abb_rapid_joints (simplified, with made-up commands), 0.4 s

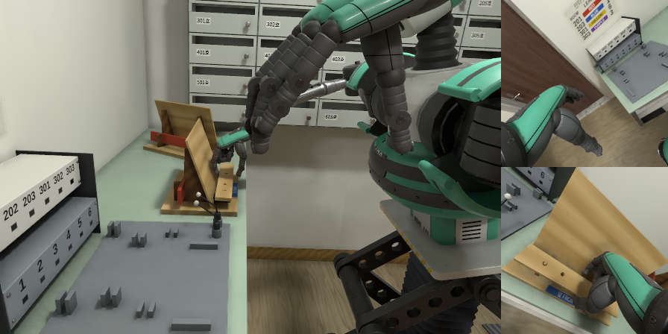R joints 79 99 -81 132 55 -46 47, 448 -343 72, 4 0 -100, 100 3 4, 32, tips 15 14 124, 15 79 126, 6 44 66, -10 41 59, -22 41 52. L joints 105 108 -41 134 108 -94 32, 316 344 355, -1 0 -100, -100 -1 1, 96, tips 15 12 123, 21 -106 124, 4 -106 125, -13 -107 122, -28 -104 102. Torso joints 178. Base. Camera 382 631 423, 0 -95 -32, -100 -2 5
T_ROB_R: MoveAbsJ [78.6,99.1,-81.1,132.0,54.7,-45.9,46.6], v10, fine, tool0;
T_ROB_R: g_MoveTo 32.4;
T_ROB_R: Set_thumb [14.7,14.3,124.3];
T_ROB_R: Set_index [14.6,79.0,125.6];
T_ROB_R: Set_middle [6.3,44.3,66.1];
T_ROB_R: Set_ring [-10.1,41.1,58.6];
T_ROB_R: Set_little [-22.2,41.0,51.8];
T_ROB_L: MoveAbsJ [104.5,108.0,-40.9,134.3,108.3,-94.5,31.9], v10, fine, tool0;
T_ROB_L: g_MoveTo 96.0;
T_ROB_L: Set_thumb [15.1,12.0,123.1];
T_ROB_L: Set_index [21.1,-105.7,124.2];
T_ROB_L: Set_middle [4.0,-106.2,125.3];
T_ROB_L: Set_ring [-12.5,-106.9,121.6];
T_ROB_L: Set_little [-28.1,-104.4,102.2];
Set_torso [177.9];
Set_base [0.0,0.0,0.0];

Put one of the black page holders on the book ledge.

T_ROB_R: MoveAbsJ [82.1,104.6,-76.8,136.5,63.7,-50.0,41.7], v150, fine, tool0;
T_ROB_R: g_MoveTo 31.6;
T_ROB_R: Set_thumb [14.7,14.7,124.3];
T_ROB_R: Set_index [14.9,78.4,125.6];
T_ROB_R: Set_middle [6.3,44.0,73.6];
T_ROB_R: Set_ring [-10.1,40.5,64.6];
T_ROB_R: Set_little [-21.0,39.5,58.7];
T_ROB_L: MoveAbsJ [104.4,107.9,-40.9,134.3,108.2,-94.5,31.9], v10, fine, tool0;
